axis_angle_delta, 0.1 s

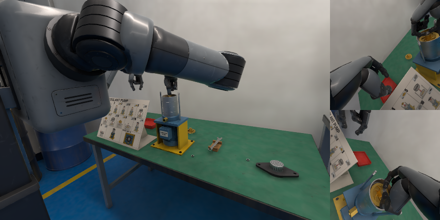R 577 12 302, 0 -1 -100, 86 51 -1, 1, tips 18 32 107, 25 56 108, 6 44 73, -13 40 65. L 553 254 340, 1 1 -100, -97 26 0, 12, tips 17 -27 124, 25 -66 125, 6 -44 75, -13 -40 66. Base. Camera -95 -498 456, 74 61 -27, 62 -78 -8

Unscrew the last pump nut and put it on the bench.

right position: 0.1 0.1 0.0; rotation: 0.00 0.00 1.00 23.5; gripper: 0.0; thumb: 0.1 0.5 -0.1; index: 0.0 -0.6 -0.3; middle: 0.0 0.0 -0.3; ring: 0.0 0.0 -0.3
left position: 0.0 0.0 0.0; gripper: 1.1; thumb: 0.0 0.0 -0.1; index: 0.0 0.0 0.0; middle: 0.0 -0.1 -0.1; ring: 0.0 0.0 0.0
base: 0.0 0.0 0.0
